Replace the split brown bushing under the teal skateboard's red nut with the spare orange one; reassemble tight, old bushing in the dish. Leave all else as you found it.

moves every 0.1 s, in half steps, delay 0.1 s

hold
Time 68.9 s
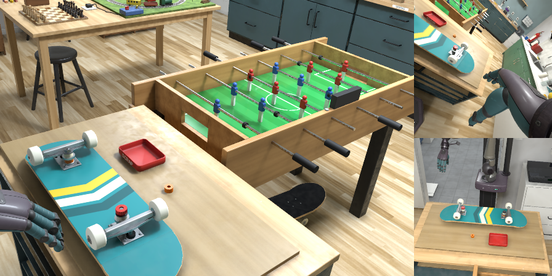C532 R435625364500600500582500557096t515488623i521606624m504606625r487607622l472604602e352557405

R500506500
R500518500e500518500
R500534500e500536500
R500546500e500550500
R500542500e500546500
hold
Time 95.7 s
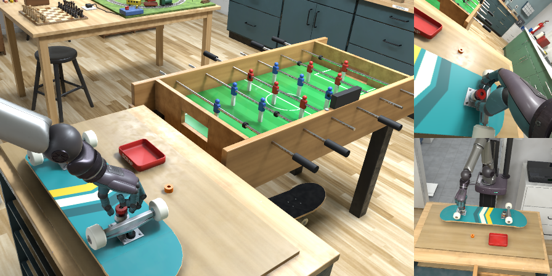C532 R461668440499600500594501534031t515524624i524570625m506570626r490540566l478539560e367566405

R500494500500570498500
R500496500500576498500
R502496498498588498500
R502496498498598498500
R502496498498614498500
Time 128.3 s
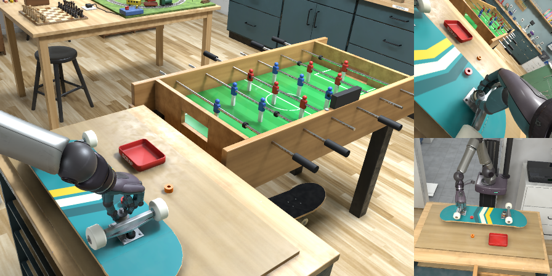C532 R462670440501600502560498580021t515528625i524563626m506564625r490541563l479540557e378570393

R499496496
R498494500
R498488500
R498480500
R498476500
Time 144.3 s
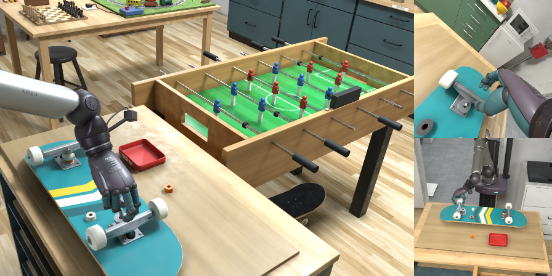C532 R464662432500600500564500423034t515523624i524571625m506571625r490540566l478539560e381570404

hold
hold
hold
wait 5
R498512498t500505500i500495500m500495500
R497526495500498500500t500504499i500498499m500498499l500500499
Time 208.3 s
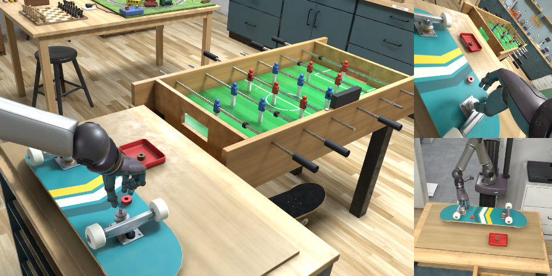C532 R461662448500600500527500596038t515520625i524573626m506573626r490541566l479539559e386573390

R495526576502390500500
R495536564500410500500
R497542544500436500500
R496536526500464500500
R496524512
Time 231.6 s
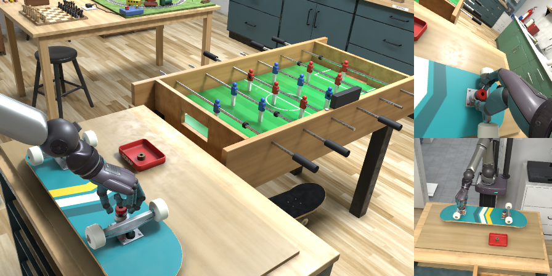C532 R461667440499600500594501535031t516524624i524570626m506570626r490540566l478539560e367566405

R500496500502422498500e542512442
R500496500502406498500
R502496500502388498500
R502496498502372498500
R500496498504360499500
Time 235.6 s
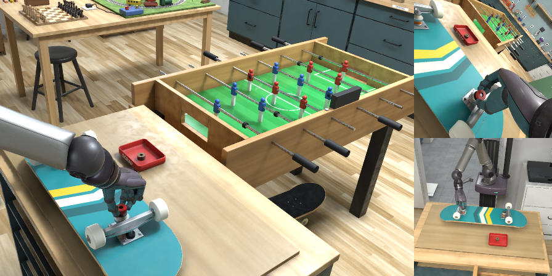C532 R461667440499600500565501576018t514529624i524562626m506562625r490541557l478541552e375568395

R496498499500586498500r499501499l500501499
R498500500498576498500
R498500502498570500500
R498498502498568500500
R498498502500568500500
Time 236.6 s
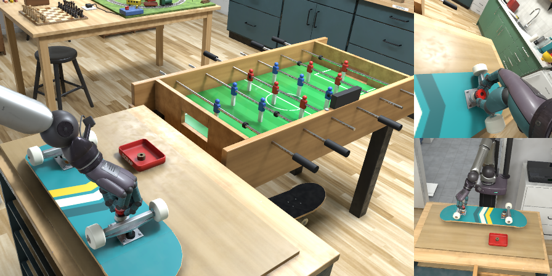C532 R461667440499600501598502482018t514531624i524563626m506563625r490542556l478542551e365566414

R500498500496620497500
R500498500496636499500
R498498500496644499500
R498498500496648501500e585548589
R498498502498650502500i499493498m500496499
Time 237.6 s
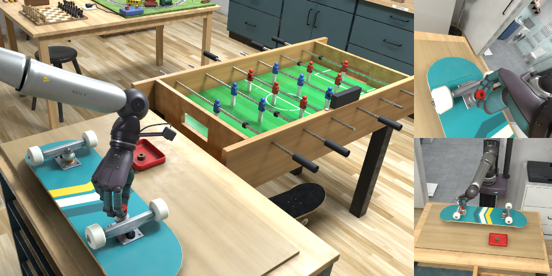C532 R461668440501600500452501412018t515529624i524562625m506562625r490543556l478542551e393584440

R500498500501588504500
hold
hold
hold
hold
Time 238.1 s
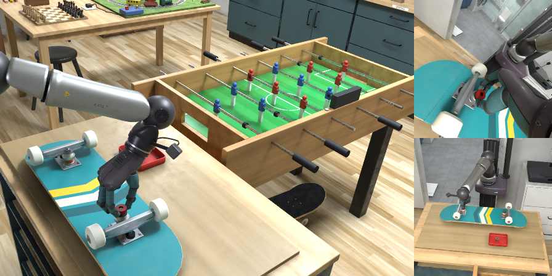C532 R461668440500600500423500436018t516530624i524562625m506562625r490543556l478542551e399588441

R498498500500500500500
hold
Rt501506499i499496499m500498499
Rt500501500i500499500m500499500
R498498500500496500500t500498500i500502500m500502500
R498498500500492500500t500496500i500504500m500504500
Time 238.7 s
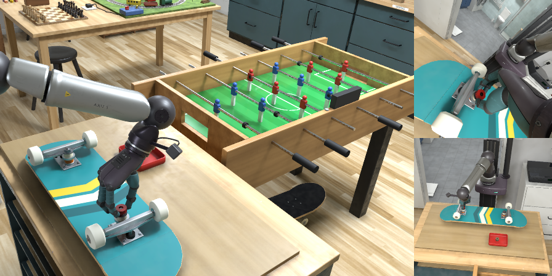C532 R461668440500600500423500436020t516528624i525564626m506563626r490543556l478542551e399588441

R498498500500478500500t500494500i500507500m500508500r500499502l500499501
R498498498500458500500t500496500i499506500r500497503l500499504
R498498498500430500500t500499500i499503500m500503500r500497504l501497504e467474492
R498498498500400500500r500499506l501499505
R498498498500374500500i500499500
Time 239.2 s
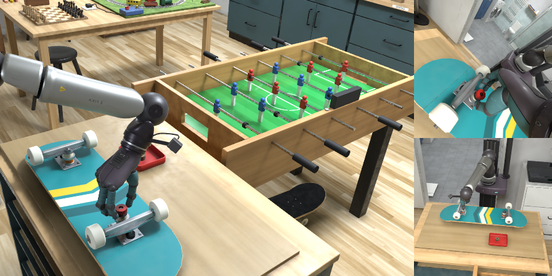C532 R461668440500600500447500415032t516524624i524571626m506570626r490540561l478539556e395585440

R498498498500360500500t499500500r500500502l501500503
R498498500500352500500r500500502l500500502
R500498500500350500500r500500502
R500500500500348498500r500500502l500500501
R498500500500348498500
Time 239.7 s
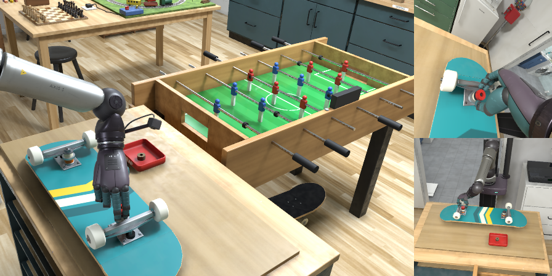C532 R461667440499600501540501408031t515524624i524570626m506570626r490540565l478539559e378573430

R496500499500352498500
R496500499500358498500
R496498499500368498500
R498498500500388498500
R498498498500408498500
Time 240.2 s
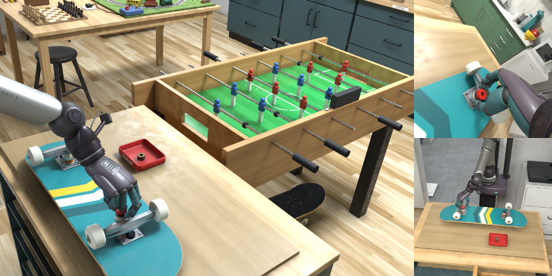C532 R461668440499600500597501477031t515524624i524570626m506570626r490540566l478539559e366566415

R501498496500424498500
R501498496502430498500
R501496496502432498500
R501496496500434498500
R501496496500434498500
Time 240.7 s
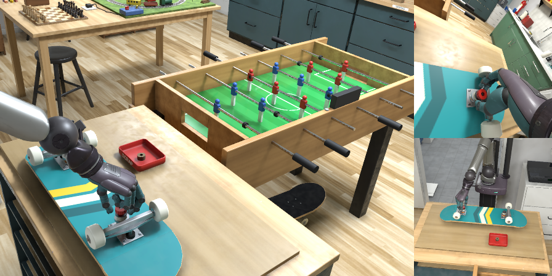C532 R461668440499600500598501521031t515524624i524570626m506570626r490540566l478539559e365566409

R500498498500434498500
R500498500502432498500
R502498500502418498500e547512439
R500498500502402498500
R502496500502382498500
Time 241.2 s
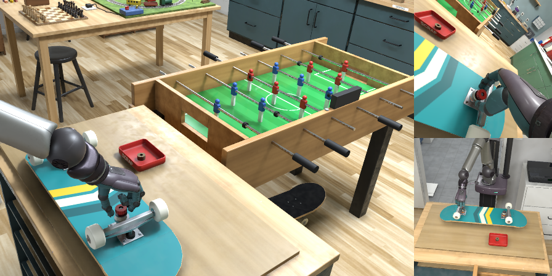C532 R461668440499600499573501569031t515524624i524570626m506570626r490540566l478539559e373568398

R500496498502368498500
R500496498504358499500
R499498496502352500500
R499500496502350500500
R499500496500350500500
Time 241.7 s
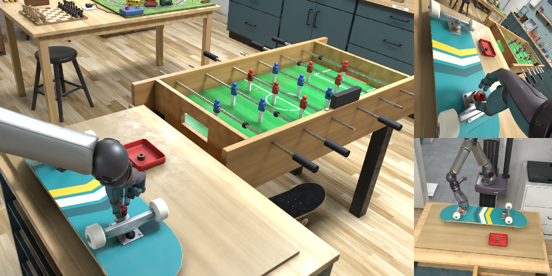C532 R461667440500600500488500599031t515524624i524570626m506570626r490540566l478539559e393578385

R499502496500350500500
R499502496498350500500
R498502498498350502500
R498500498498350502500
R500500500498374502500
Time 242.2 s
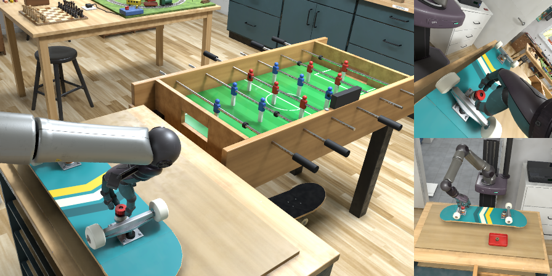C532 R461667440501600501415500552031t515524624i524570626m506570626r490540566l478539559e410590387

R500500500498416502500
hold
hold
hold
hold
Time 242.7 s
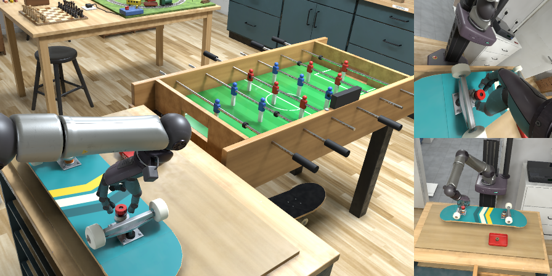C532 R461667440499600501400499508031t515524624i524570626m506570626r490540566l478539559e418597394

hold
Rt500505500i500494500m500494500
hold
Ri500493500m500494500
R498498500500502498500t500504500i500493500m500494500
R498498500500508498500t500499500i500499499m500494499
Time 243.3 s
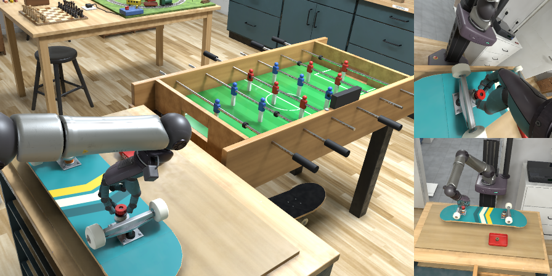C532 R461667440499600500400499508021t515528624i524564626m506564626r490540566l478539559e418596394

R498498498500516500500t500503499i499497499m500498499
R498500498500534500500t501508498i499495498m500498498r500500498l501500498
R498500498500556500500t501513497i499492498m500496498r500500497
R498500500500588500500t501508498i499495498m500497498r500500497l501501497
R498498500500616500500t502507498i499494498m499496498r500500497
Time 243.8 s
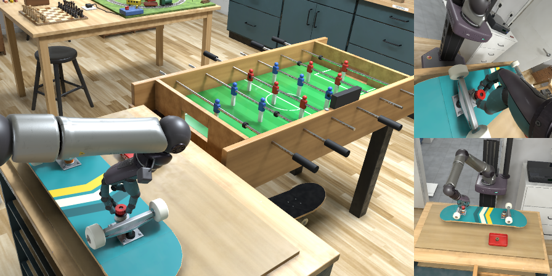C532 R461668440500600500404500528018t514529624i524563626m507562625r490540564l479539557e415594391

R498498500500636500500r500500497l501500498
R498498500500646500500t503509498r500500497l500500498
R498498500500650500500t503510498r500500497l500500498
R498498500500652500500t503511497i498494498r500501497l500500498
R498498500502652500500l500501498
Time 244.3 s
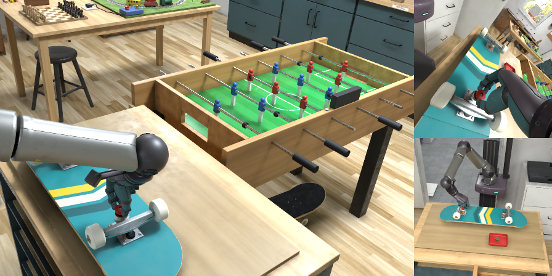C532 R461668440500600499463501593018t514529624i524562625m506561625r490540559l479540554e398581384

R498498500500650498500t504511497r500501498l500501498
R498498500500650498500
R496498497500646498500
R496498497500628498500r500501499l500501499
R496498499500606498500
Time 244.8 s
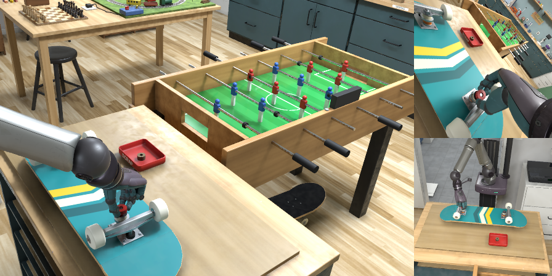C532 R461668440499600500558501581018t514529624i524562625m506561625r490541557l478541552e375568396

R496498499500586498500
R496498499500576498500i499492498r499502499
R496498501498572498500
R496498501498568498500
R498498502498566500500
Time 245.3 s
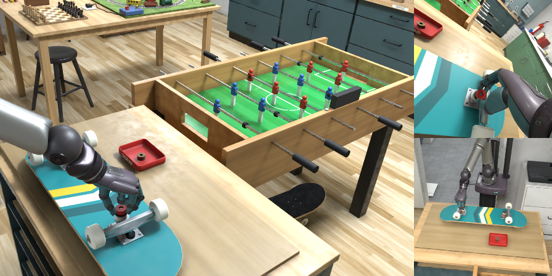C532 R461668440499600500594501535018t515530624i524563626m506562625r490543555l478542551e367566406

R498498502498566500500
R498498502498570500500
R498498500498580500500
R498498500498590498500
R500498500496604497500
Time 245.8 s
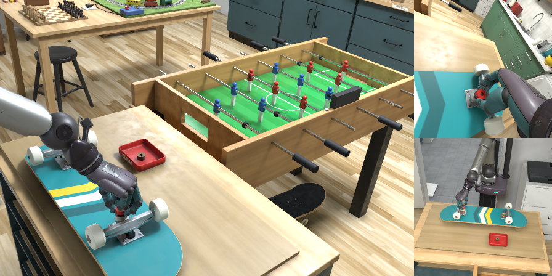C532 R461668440499600501599502488018t515530624i524563626m506562625r490543555l478542551e365566414

R500498500496620499500
R500498500496634499500
R500498500496644499500
R498498502496648499500
R498498502496650501500
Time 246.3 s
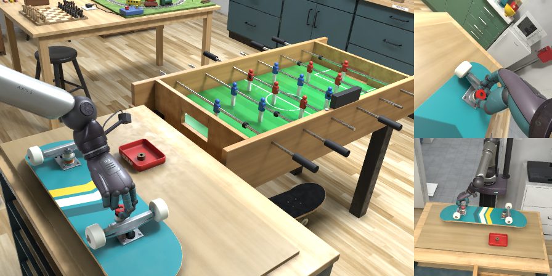C532 R461668440500600502558501418018t515529624i524562625m506561625r490543555l478542551e375571430

R498498502498650502500e595566577
R498498502497650504500
R498498502500650502500
R498498502499650504500
R498498502499630504500
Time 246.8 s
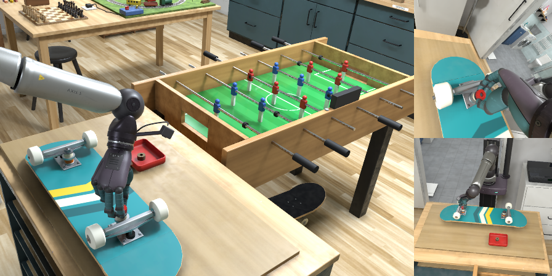C532 R461668440501600501461501408018t514529624i524562625m506562625r490543555l478542551e393584441

R500498502499586504500
hold
R498498500500516502500
hold
hold
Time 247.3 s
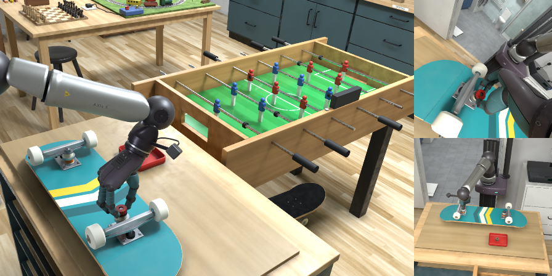C532 R461668440500600500423500436018t515530624i524563626m506562625r490543555l478542551e399589442

hold
Rt501506499i499496499m500499500
Rt500501500i500499500m500499500
R498498500500494500500t500498500i500502500m500502500
R500498500500484500500t500496500i500504500m500504500
R498498500500466500500t500495500i500507500m500507500r500499502l500499501
R498498498500444500500t500497500r500498504l501498503
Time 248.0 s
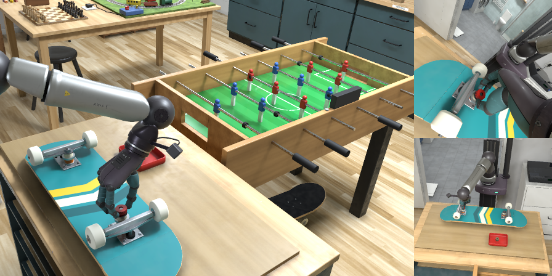C532 R461668440500600500427500431027t515525624i524568626m506566625r490543556l478542551e398588442

R498498498502412500500i499503499r501497505l501498506
R498498498502384500500i499500499m501501500r500499506l501499503e433448479
R498498498500364500500l500500502
R498498498500354498500r500501503l500500502
R500498498500350498500r500500502
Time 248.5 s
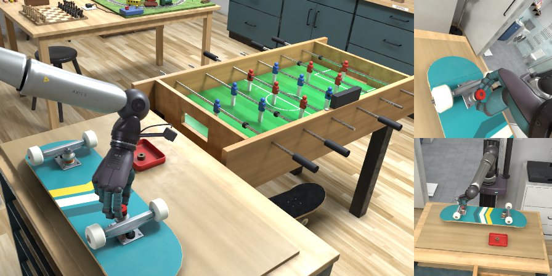C532 R461668440500600501492501400030t515524624i523569625m507569625r490541563l478540557e386579438

R500498500500348498500r500500502
R498500500498350500500i501501501l500500502
R498500502498350500500r500499501
R496500499500356500500l501500501
R496500499500362498500
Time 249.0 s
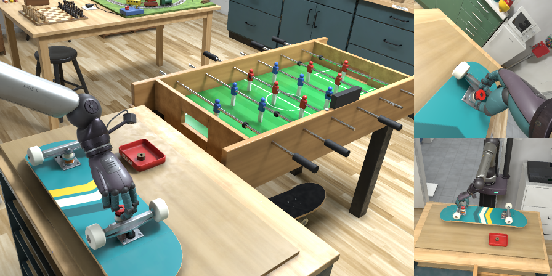C532 R461668440499600500580501440031t515524624i524570626m507569625r490540566l478540559e370568423

R496498497502380498500
R498498498502400498500m500501501
R500498498502418498500
R501498496500430498500
R501496496500434498500
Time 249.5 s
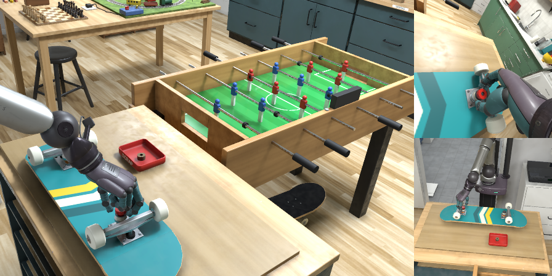C532 R461668440499600500600501505031t515524624i524570626m507570626r490540566l479540559e365566412

R501498496500434498500
R501498496500434498500
R500498498502434498500
R502496500502434498500
R500496500502424498500
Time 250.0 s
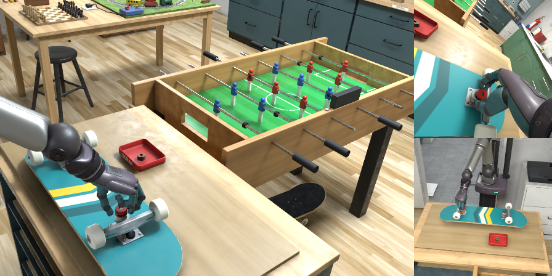C532 R461668440499600499589501546031t515524624i524570626m507570626r490540566l479540559e368566404

R502496500502408498500e554518434
R500498498502390498500
R502496498502374498500
R500496498504360499500
R500498498502354498500
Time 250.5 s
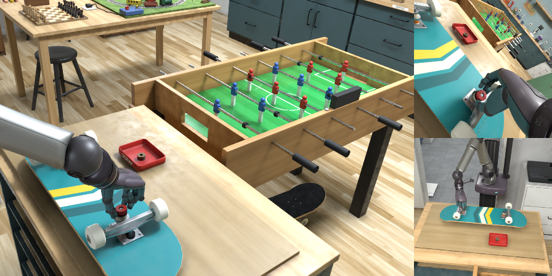C532 R461668440500600499536501593031t515524624i524570626m507570626r490540566l479540559e382571391

R499500496502350500500
R499500496500350500500
R499500496500350500500
R499502496500350500500
R499502496498350502500
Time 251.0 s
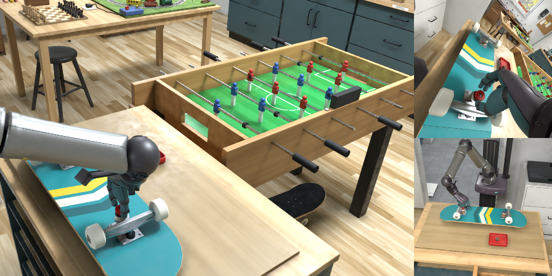C532 R461667440501600501440500580031t515524624i524570626m507570626r490540566l479540559e405586385

R498502498498350502500
R498500498496360501500
R498500500498398502500
hold
hold
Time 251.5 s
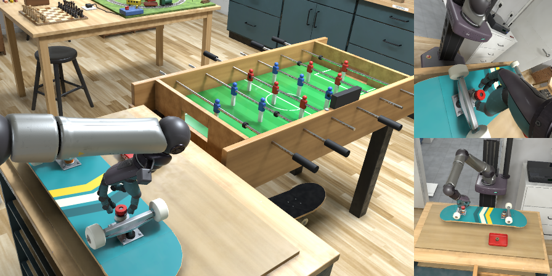C532 R461668440500600501401499512031t515524624i524570626m507570626r490540566l479540559e418596394

R498500500498492500500
hold
hold
Rt500504501i500494500m500494500
hold
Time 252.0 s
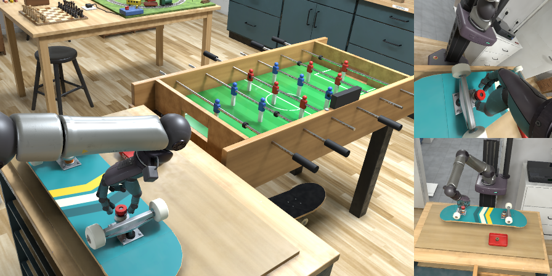C532 R461668440499600500400499508029t515525624i524568626m507568626r490540566l479540559e418596394

Rt500505500i499494499m500494499
R498498500500502500500t500506500i499494500m500494500
R498498500500508500500t500501500i500497500m500494500
R498498500500516500500t501505498i500498499m500498499
R500500498500534498500t502516495i499494497m499495496r500501498l500500498
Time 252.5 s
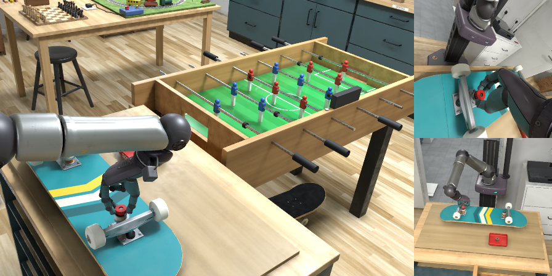C532 R461668440499600500400499510020t515528625i524563626m507562626r490540566l479540559e418596394

R500500498500556500500t503524492i498490496m499491495r500500497
R498498498500590500500t503522493r500500497l501500497
R496498499500618500500i498488496m500491496r500500497
R496498499500640500500t503523492i498487496m500490496r500500497l501500498
R496498499500650500500t504524491m500489495r500500497l500500498
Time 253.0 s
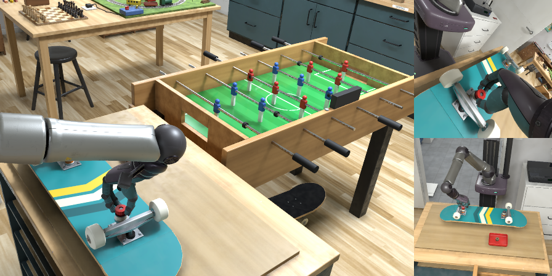C532 R461668440500600500423500564017t514530624i524562625m506561625r490540561l479540555e410590387

R498498500500654500500t505525491r500500497l500500498
R498498500500654500500l500500498
R498498500500654500500r500501498l500501498
R496498499500654500500
R496498499500652498500
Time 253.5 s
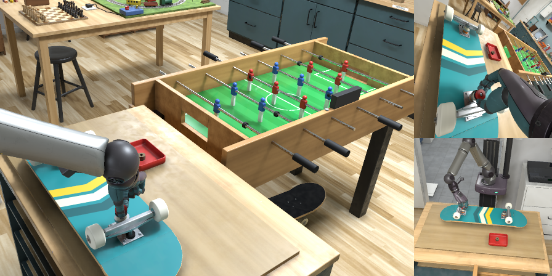C532 R461668440499600499515501599016t513530624i524562625m507561625r490541558l479541552e388575388

R496498499500648498500r499501499l500501499
R496498499500628498500
R496498499500604498500
R496498499500584498500t507525491r500501499
R496498499500574498500
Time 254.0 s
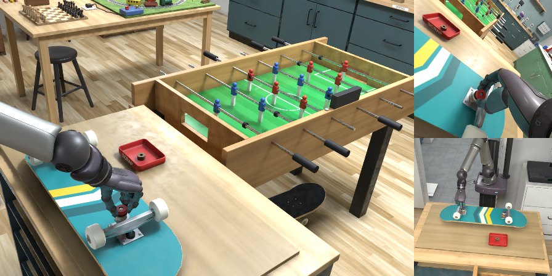C532 R461668440499600500583501556016t513530624i524562625m507561625r490542557l478542551e370567401

R496498501500570498500
R496500501500568498500
R496498501498568498500
R496498501498566498500
R498498502498568500500
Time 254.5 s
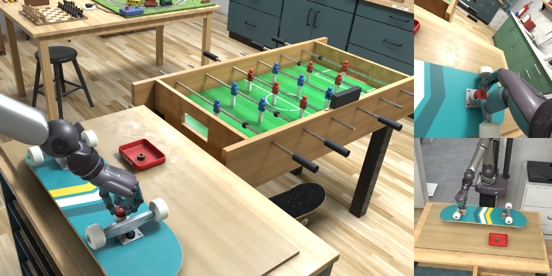C532 R461668440499600501599501513016t514531624i524562625m507561625r490542556l478542551e365566410

R498498502498580500500
R498498502498594500500t507524491i497486495r500501499
R500498502496608497500
R500498502496626497500
R500498502496638497500
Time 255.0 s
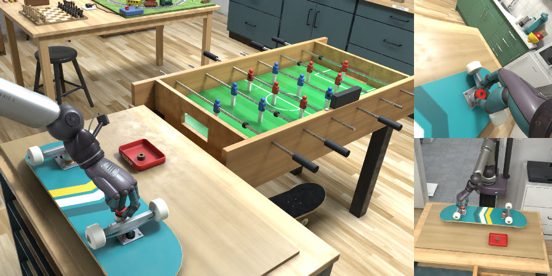C532 R461668440499600501588501452016t514531624i524562625m507561625r490543556l478542551e368568420

R500498502496648499500
R498498502498652500500
R498498500498654502500
R498498502498640502500t509525491
R498498502498600502500
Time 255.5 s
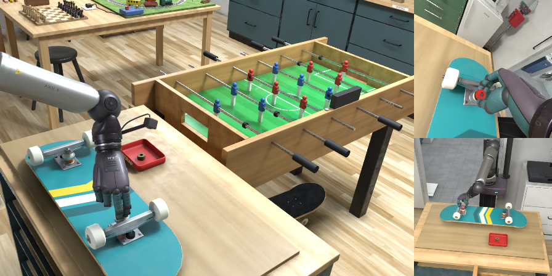C532 R461668440501600501517501401016t511531624i524561625m507562625r490543556l478542551e379574434

Rt513525491i497488496m498488495
hold
Rt515525491
hold
hold
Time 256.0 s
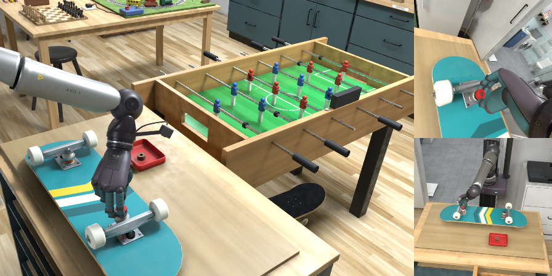C532 R461668440500600500484500401015t511532624i524562625m505560625r490543556l478542551e386580441

Rt510516495i498491497m500494497
Rt502504499i499497499m500499500
Rt499498500i500501500m500503501
Rt500496500i500503500m500505500
Rt501493500i500506500m500507500r500500501l500500501
Rt503490500i499509499m501511500r500498504
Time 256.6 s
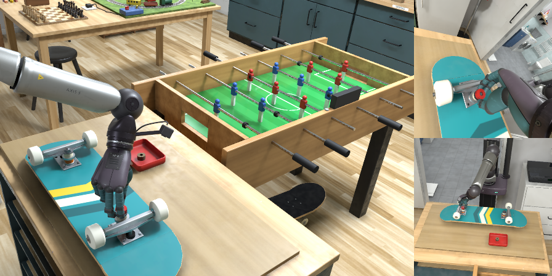C532 R461668440500600500484500401020t510529624i524565626m505563625r490543556l478542551e387580441

Rt503493500i499506499m501508500r500499503l501498505
Rt503497500i500504500m501503500r500498506l500499503
R498494498r500499505l501497504
R499476496r500500504l501498503
R499454496i500502501r500500502
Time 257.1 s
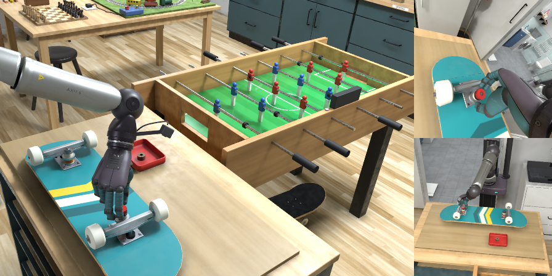C532 R461668440500600500483500401036t514521624i524572625m506573625r490540562l478540556e387581441

R497424495500496500500r500500502l500500502
R491402494500488500500t501500501i500499500
R479386492500474500500l500501501
R465380488500456500500r500500501
R450388484500436500500
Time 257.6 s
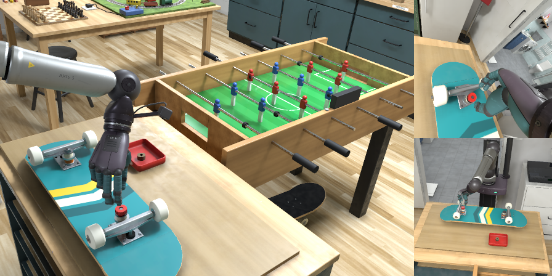C532 R460652439500600500491500400037t515521625i524573626m507572625r490540565l479539559e378574434

R440404480500420500500
R435430477500412500500
R435452477500414500500
R446472481500430500500
R460486485500448500500
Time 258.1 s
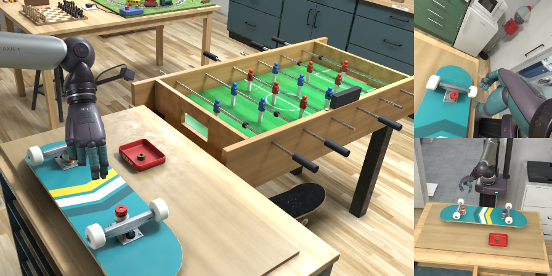C532 R448636436500600500542500409037t515521625i524572625m507572625r490540566l479539559e358565413

R477494492500470500500
hold
hold
hold
hold
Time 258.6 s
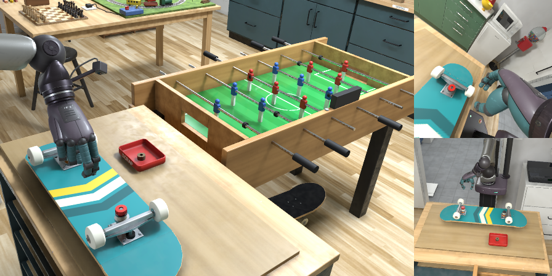C532 R444635435500600500558500418037t515521625i524572625m507572625r490540566l479539559e353565408

hold
hold
R501498496
hold
hold
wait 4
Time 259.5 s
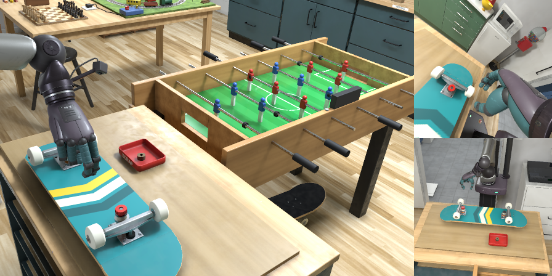C532 R444635434500600500558500418037t515521625i524572625m507572625r490540566l479539559e353565408

hold
hold
hold
hold
